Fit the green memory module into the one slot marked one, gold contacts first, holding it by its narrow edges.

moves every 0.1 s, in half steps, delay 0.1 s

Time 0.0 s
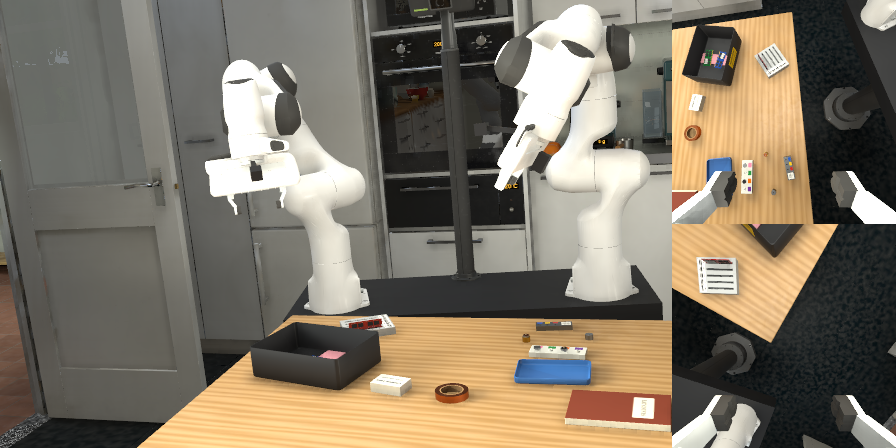C512 R449583699505598480402502482080e443525829 L576574650451586514540508591080e648516753

hold
R502502493499508498500
R503506484499518498500
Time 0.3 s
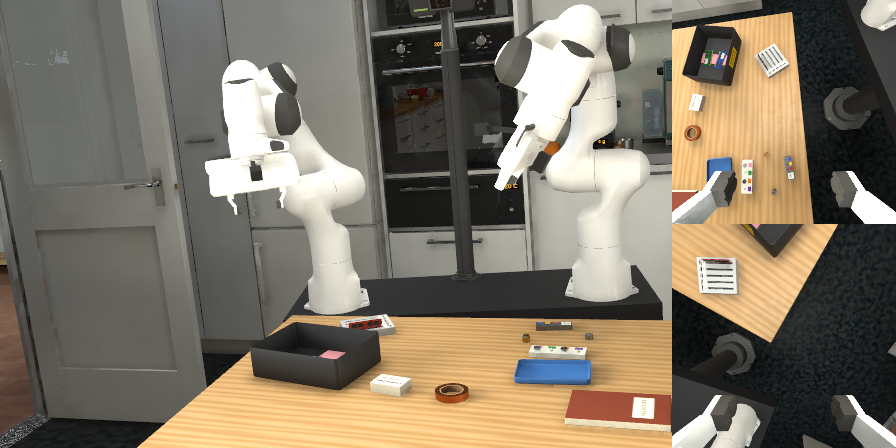C512 R449583698506598480401502484080e444524828 L576574650451586514540508591080e648516753

R509514470501536496500
R513522454500558492500
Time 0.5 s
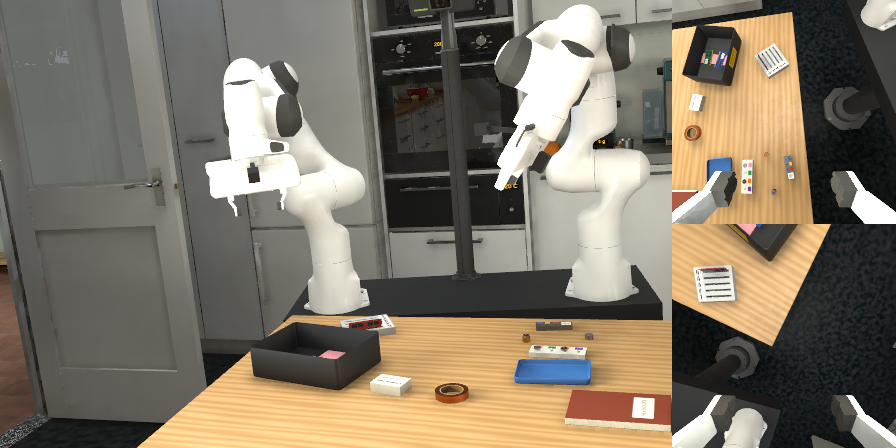C512 R450585695504598479400504498080e447522825 L576574650451586514540508591080e648516753

R516526443499570490500
R515526439498574488500
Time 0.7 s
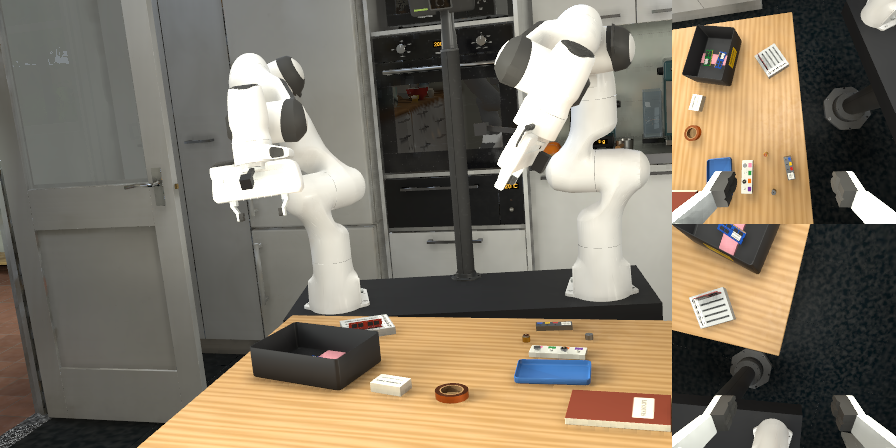C512 R451588689503598478403508525080e452518818 L576574650451586514540508591080e648516753

R516526438496576489500
R516528438495576489500
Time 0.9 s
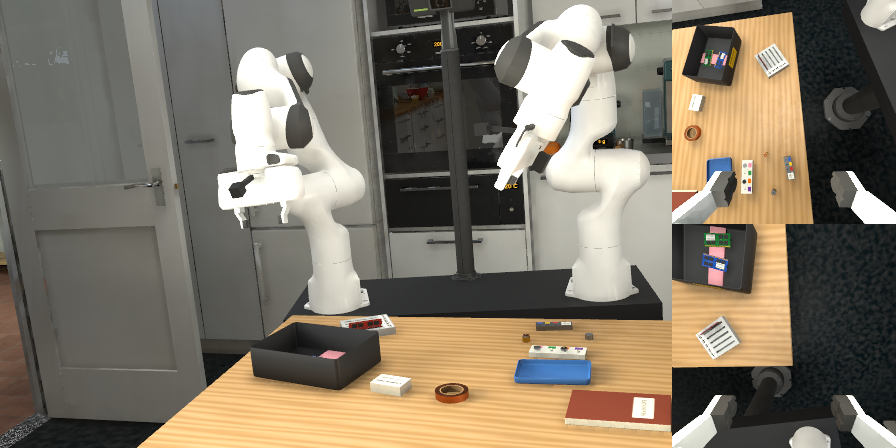C512 R453590682501597477416513552080e459515810 L576574650451586514540508591080e648516753

R516528438494576487500
R514528437493576485500
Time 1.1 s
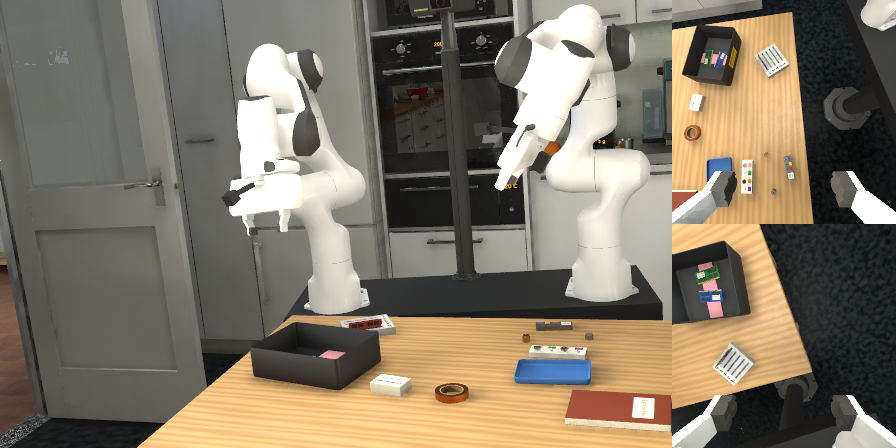C512 R455594675498597476436518575080e466513802 L576574650451586514540508591080e648516753

R516528436491576486500
R516526436491576486500
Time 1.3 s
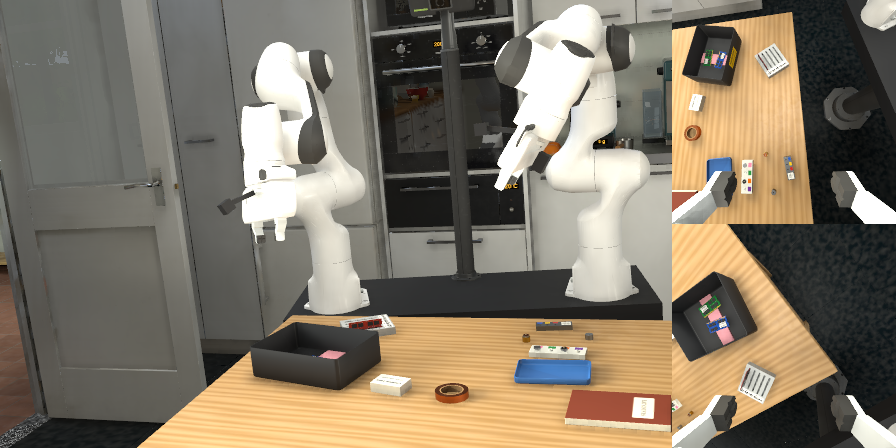C512 R456597668496597474462523590080e472513794 L576574650451586514540508591080e648516753

R516526436491574486500
R514528437491574486500
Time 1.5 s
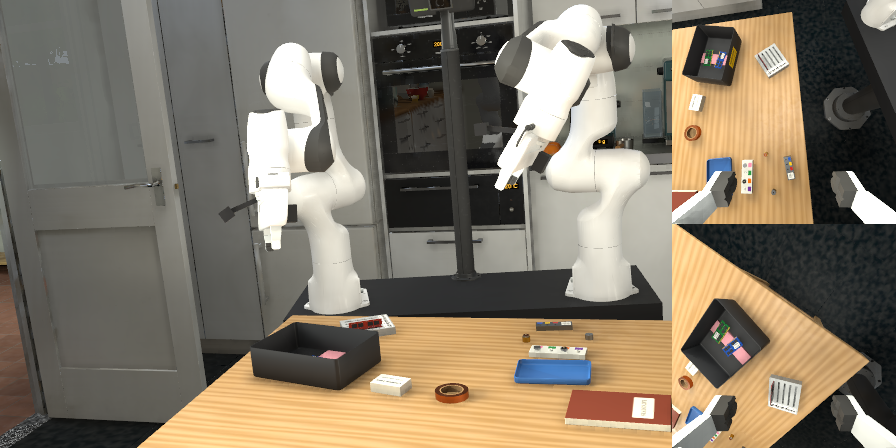C512 R458600661494596473491527596080e479514786 L576574650451586514540508591080e648516753

R515528439491574484500
R516526438488574483500
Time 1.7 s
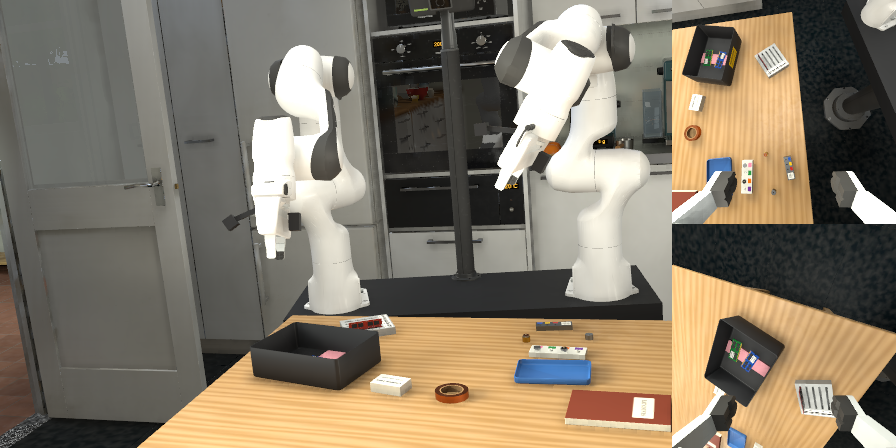C512 R460603654492596472521529593080e485517778 L576574650451586514540508591080e648516753

R516526438486574483500e558532438
R516528436486574483500
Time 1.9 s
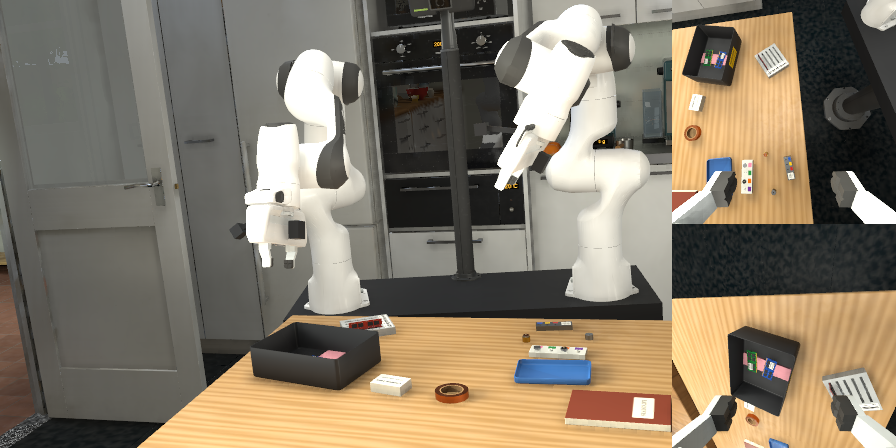C512 R461606647490595470550531581080e491520771 L576574650451586514540508591080e648516753

R518528436486572483500
R515526439486572483500
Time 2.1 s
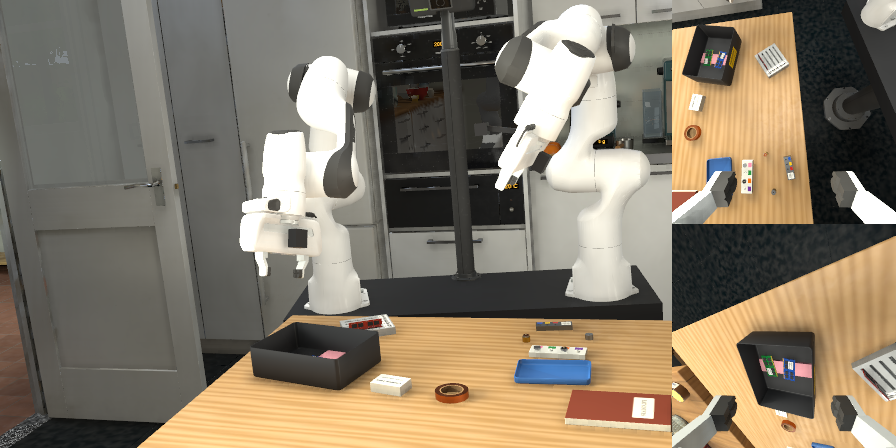C512 R463609640488594469573530562080e497525764 L576574650451586514540508591080e648516753

R516526438486572481500
R516526436483572480500
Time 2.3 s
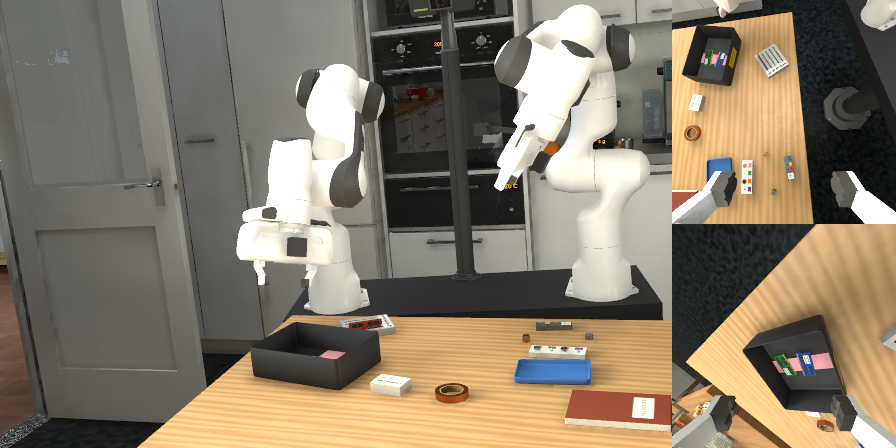C512 R465612633486594468589526536080e502531758 L576574650451586514540508591080e648516753

R514528437483572480500
R515528439483572480500e540564452
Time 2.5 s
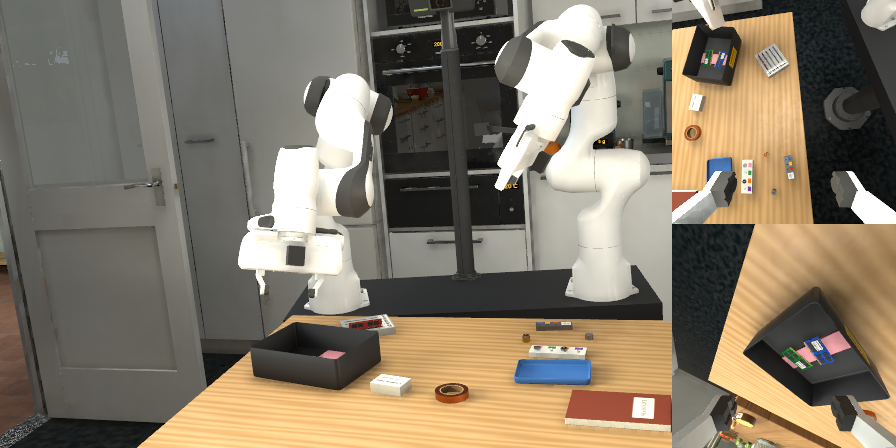C512 R467615626484593467598520508080e505537752 L576574650451586514540508591080e648516753

R517526440481570481500
R517524440481566481500
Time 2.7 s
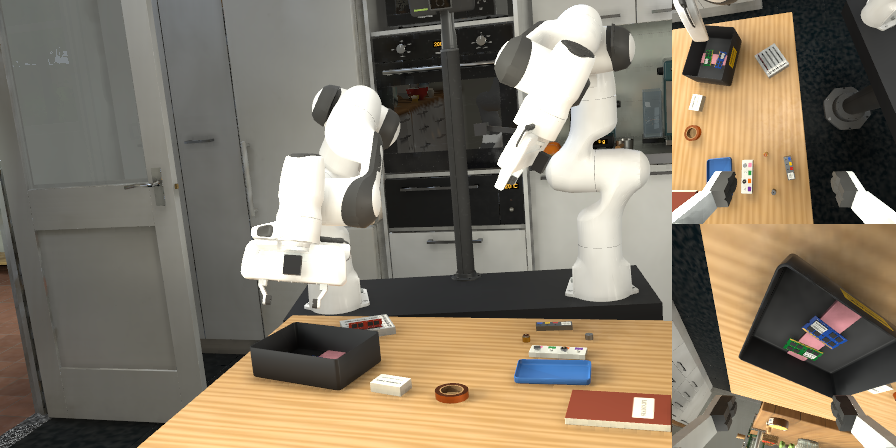C512 R469618619481592465597512479080e510545747 L576574650451586514540508591080e648516753

R510520451485554484500
R507514469490536488500
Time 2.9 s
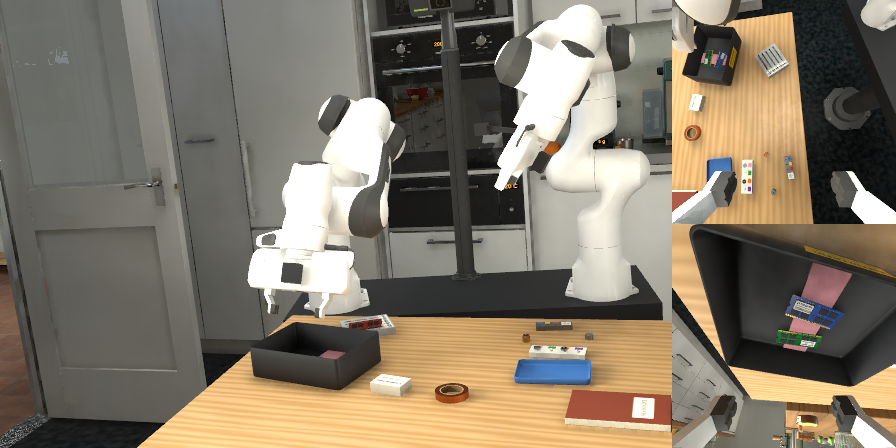C512 R470621613479591465590504457080e511551743 L576574650451586514540508591080e648516753

R505506484494518494500
hold
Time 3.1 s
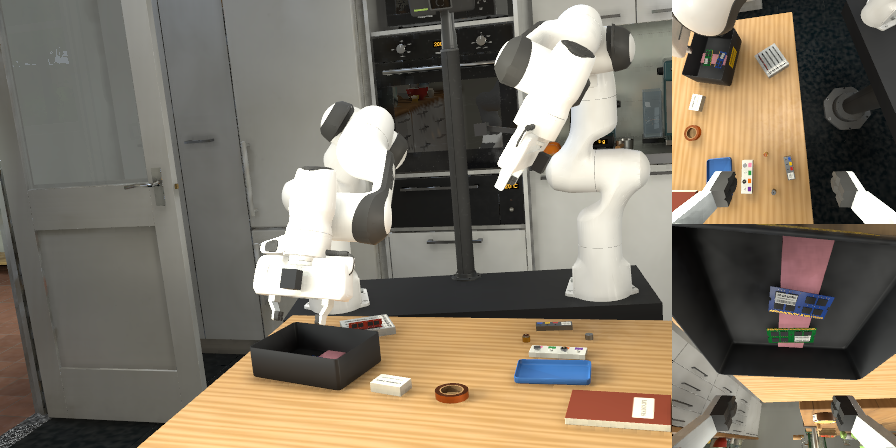C512 R471621611479591464586500449080e511553742 L576574650451586514540508591080e648516753

hold
hold
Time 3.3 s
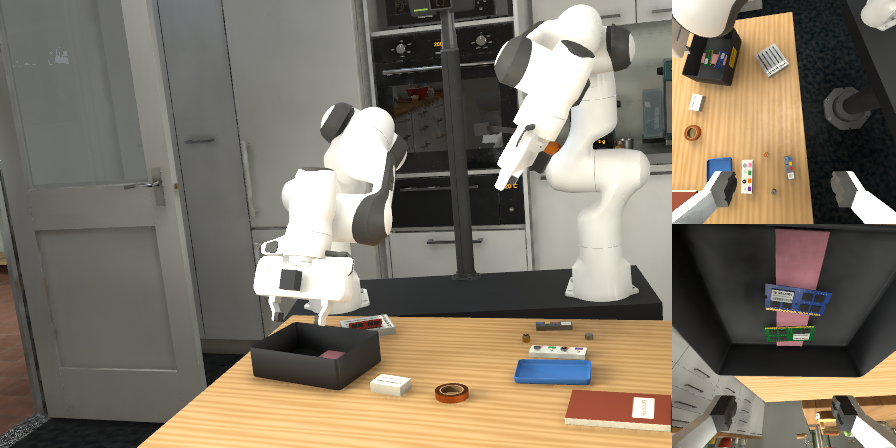C512 R470621611479591464586500449080e511553742 L576574650451586514540508591080e648516753

hold
hold
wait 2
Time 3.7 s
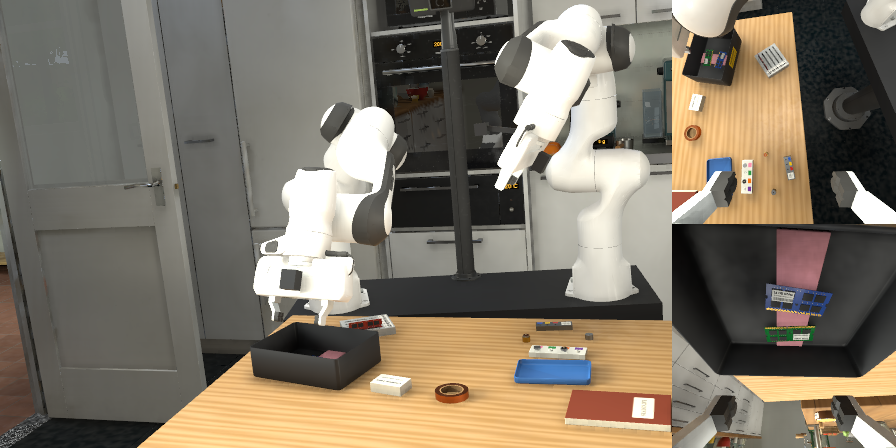C512 R471621611479591464586500450080e511553742 L576574650451586514540508591080e648516753

R501510497506500498500
R503524497513500494500
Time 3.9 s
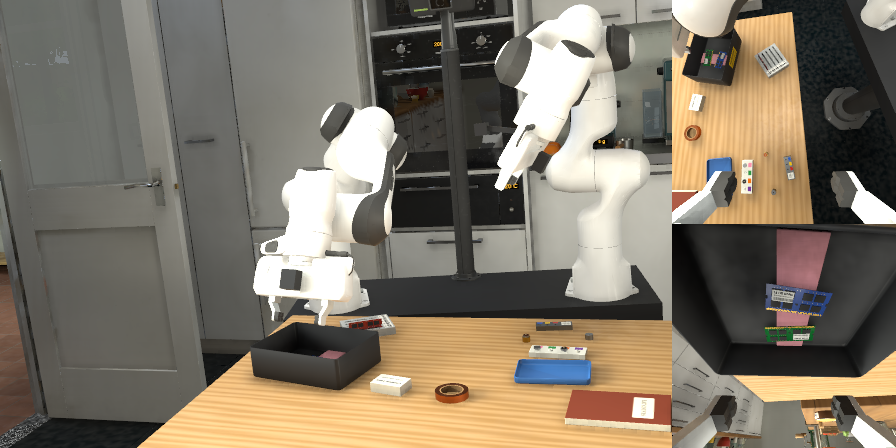C512 R471622611480591465586500450080e511554741 L576574650451586514540508591080e648516753

R504540499523498487500
R506548498528496483500
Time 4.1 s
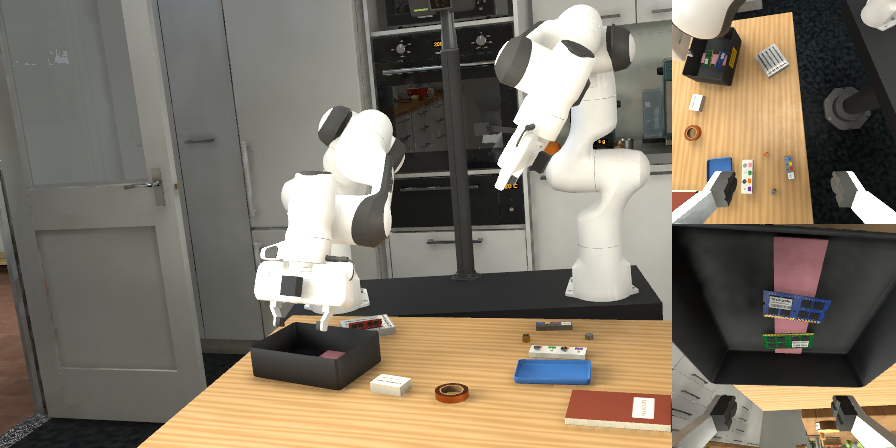C512 R471626611484595473587500450080e508556738 L576574650451586514540508591080e648516753

R505552496532496482500
R507554496532496482500
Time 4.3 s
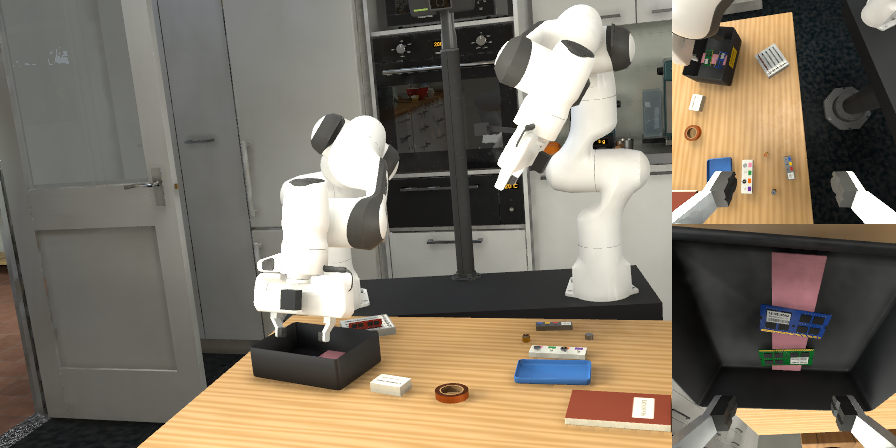C512 R472632611491598484588501452080e502562734 L576574650451586514540508591080e648516753

R503548497526498483500
R504542499521498487500
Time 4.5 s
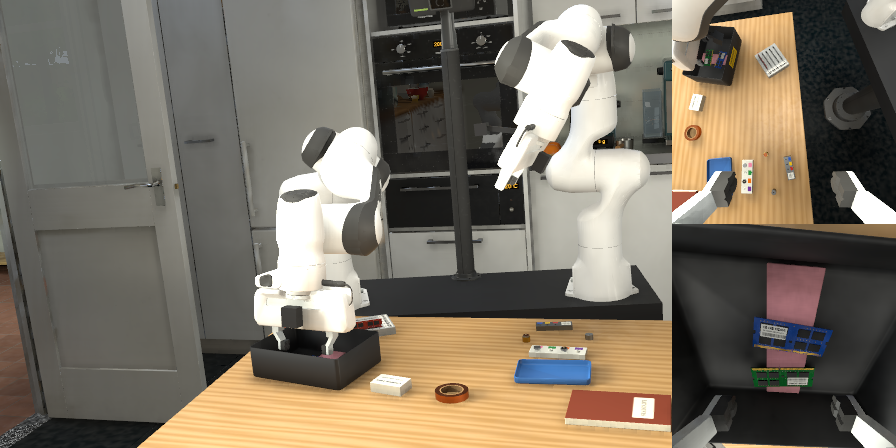C512 R473638610496600495588501452080e496569730 L576574650451586514540508591080e648516753

R504534499512498492500
R500528500
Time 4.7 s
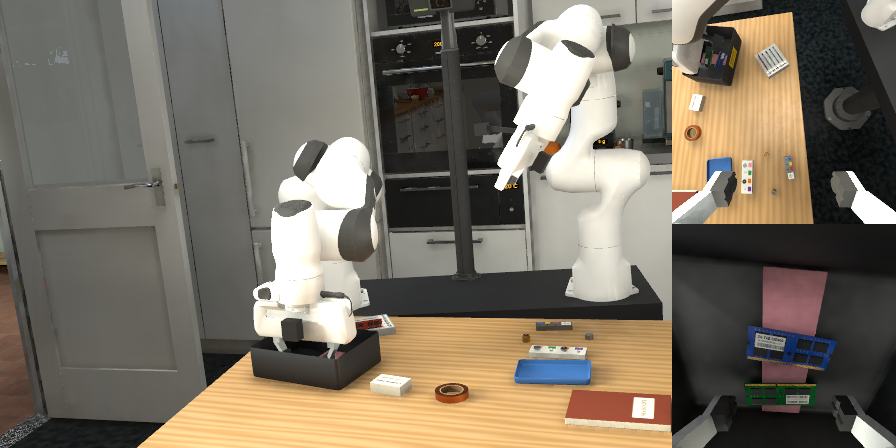C512 R473642610499600500588501453080e492574728 L576574650451586514540508591080e648516753

R500518500
R500512500
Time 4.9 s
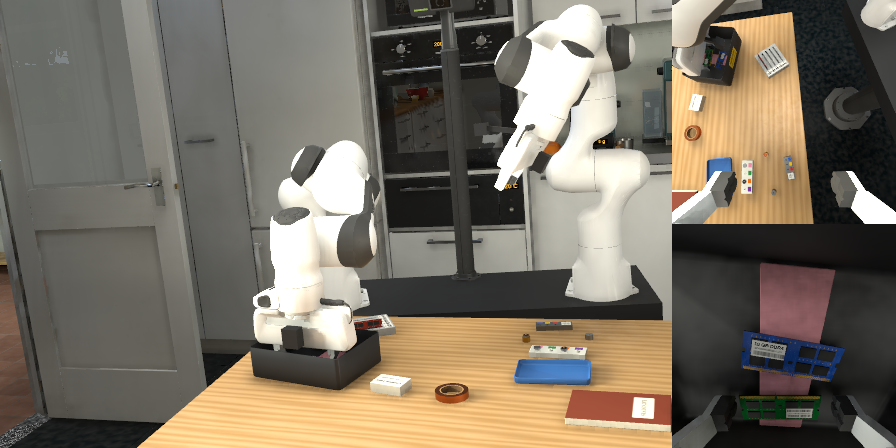C512 R473644610500600500588500453080e492575728 L576574650451586514540508591080e648516753

R500508500
hold
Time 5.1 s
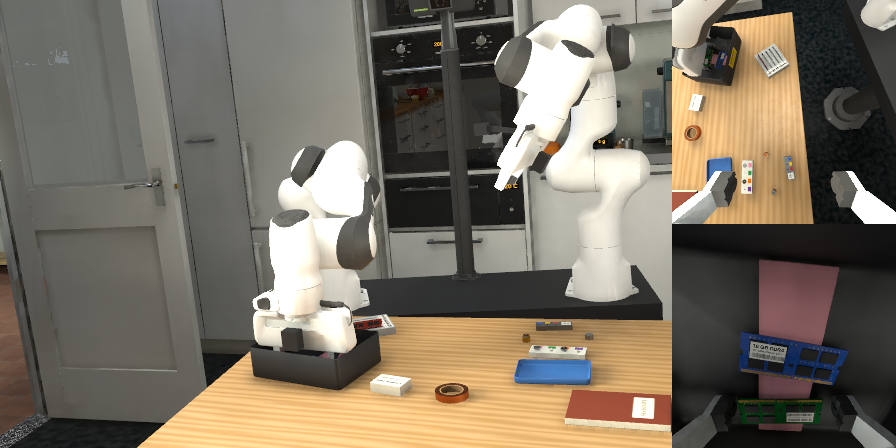C512 R473644610500600500588500453080e492575728 L576574650451586514540508591080e648516753

hold
R501506502502500499476
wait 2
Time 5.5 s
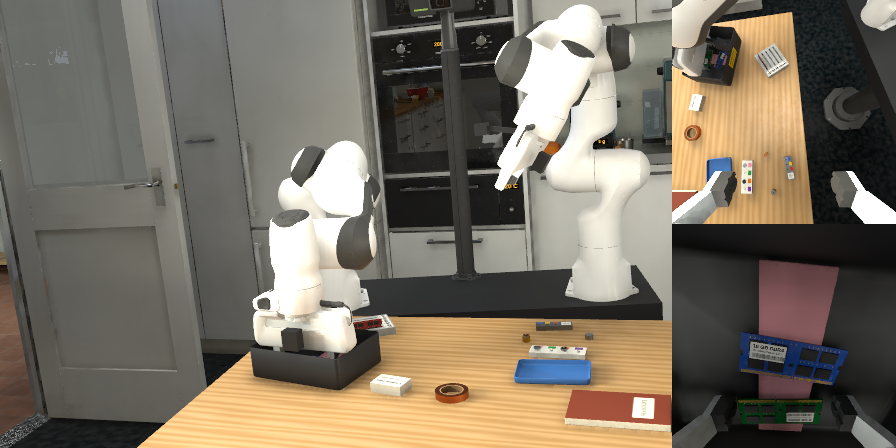C512 R473644610500600500588500453080e492575727 L576574650451586514540508591080e648516753

hold
R500506500
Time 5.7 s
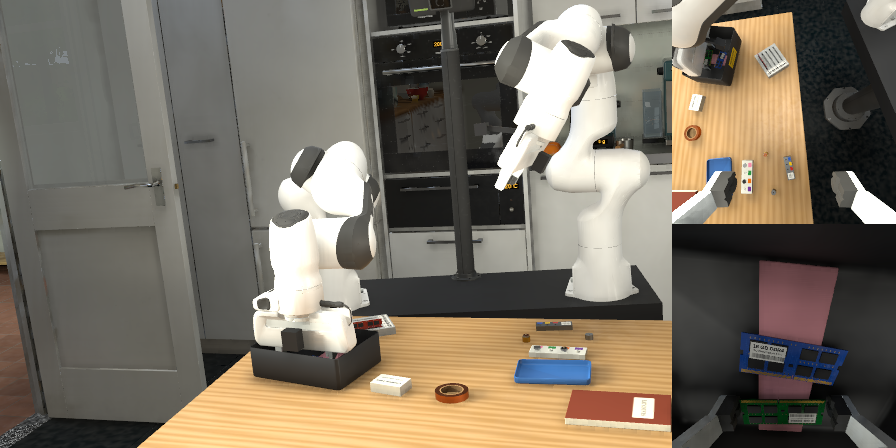C512 R473644610500600500588500453068e492575727 L576574650451586514540508591080e648516753

hold
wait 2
R501498502 L490500501501502502500
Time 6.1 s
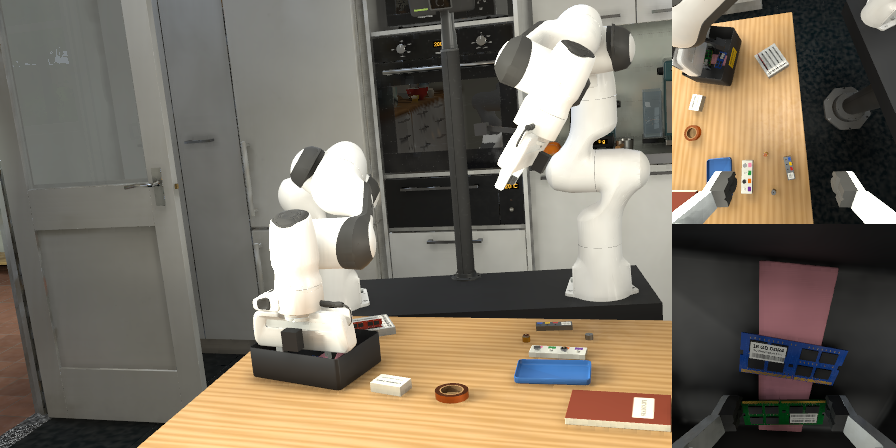C512 R473644610500600500588500453068e491575727 L576574650451586514540508591080e648516753

R501486502 L478498503499506503500
R500460506 L458498507499510504500
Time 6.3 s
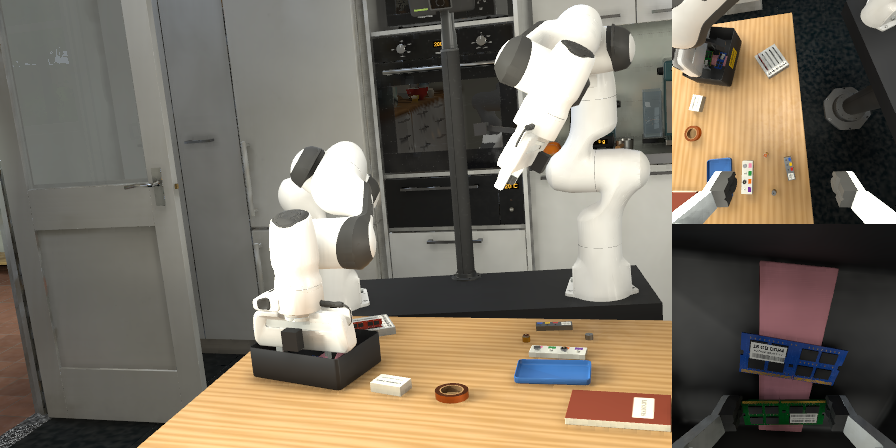C512 R473644610500600501588500453068e492575728 L575574650450585515541509591080e648517752

R502434512498500501500 L444494509500514508500
R507418521496494499500e529434527 L432494511499516509500
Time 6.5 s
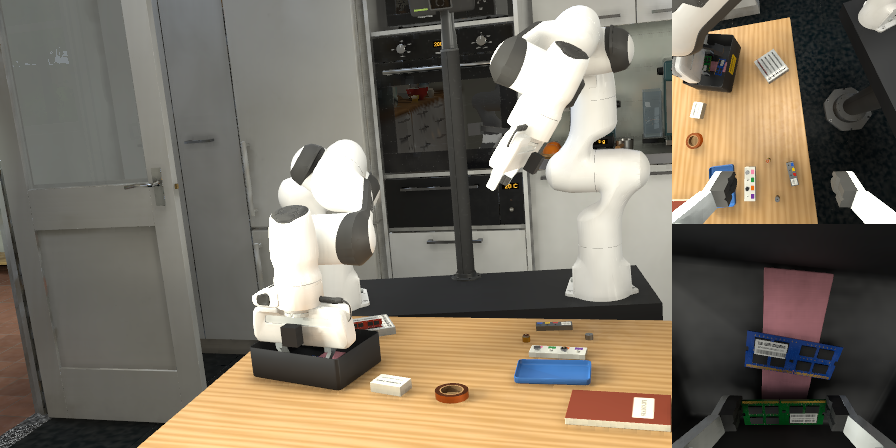C512 R473638611500600500588500453068e493569729 L569573651449584517545510589080e646518750

R510420532493486498500e539420538 L425492509497516511500
R514428546484476497500 L424494511499518511500
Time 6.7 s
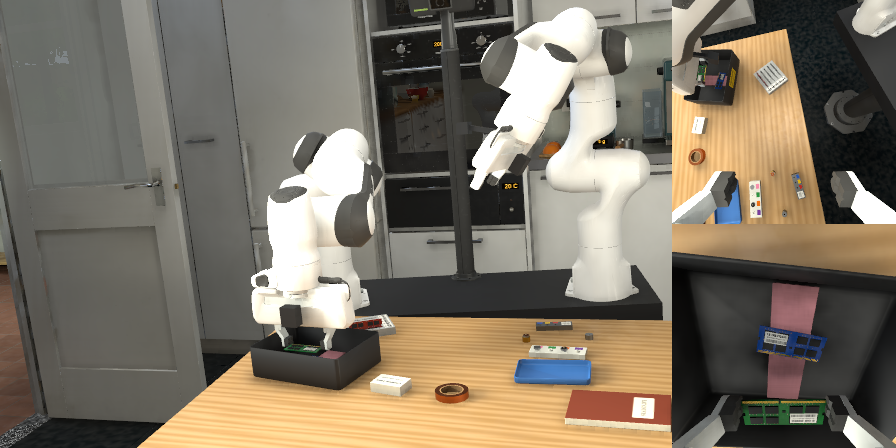C512 R474629614501600498590498456068e497560733 L562573652447583519550512586080e644519747

R522440556477464494500 L424494511499518511500
R528448563474458496500 L424494511498516513500
